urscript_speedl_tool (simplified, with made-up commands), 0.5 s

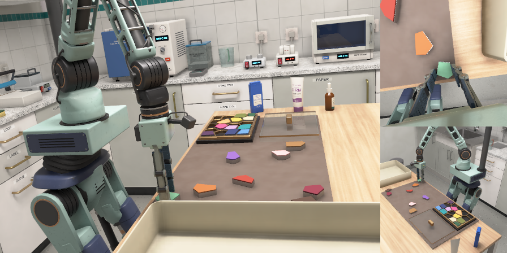R -104 401 889, 1 100 -1, -14 -1 -99, 47. Base. Camera 447, -3 27 96, 99 12 0

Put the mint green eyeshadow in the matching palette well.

speedl(in_tool([0.000, 0.000, -0.003, 0.00, 0.00, 0.00]), a=5)
rq_move(174)
set_base([0.000, 0.000, 0.000])
